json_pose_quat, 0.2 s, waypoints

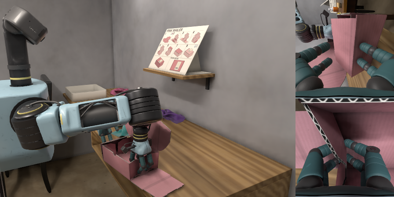R 443 -82 14, 1 -1 -100, -17 98 -1, 0, tips 18 -8 127, 19 5 127, -19 6 127, -19 -8 128. L 403 116 89, 17 -96 -23, -3 23 -97, 54, tips 19 36 118, 19 -35 118, -19 -35 117, -19 35 118. Base. Camera 42 -861 528, 47 85 -24, 87 -49 0
{"right": {"position": [0.443, -0.082, 0.014], "rotation": [0.003, -0.087, 0.996, -0.005], "gripper": 0.000, "thumb": [0.018, -0.008, 0.127], "index": [0.019, 0.005, 0.127], "middle": [-0.019, 0.006, 0.127], "ring": [-0.019, -0.008, 0.128]}, "left": {"position": [0.403, 0.116, 0.089], "rotation": [0.060, -0.064, 0.781, -0.619], "gripper": 0.054, "thumb": [0.019, 0.036, 0.118], "index": [0.019, -0.035, 0.118], "middle": [-0.019, -0.035, 0.117], "ring": [-0.019, 0.035, 0.118]}, "base": [0.000, 0.000, 0.000]}

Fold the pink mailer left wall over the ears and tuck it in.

{"right": {"position": [0.442, -0.082, -0.001], "rotation": [0.001, -0.088, 0.996, -0.002], "thumb": [0.018, 0.002, 0.124], "index": [0.019, -0.010, 0.119], "middle": [-0.019, -0.010, 0.119], "ring": [-0.019, 0.009, 0.119]}, "left": {"position": [0.409, 0.099, 0.086], "rotation": [0.049, -0.070, 0.857, -0.508], "thumb": [0.019, 0.035, 0.119], "middle": [-0.019, -0.036, 0.117], "ring": [-0.019, 0.036, 0.117]}}
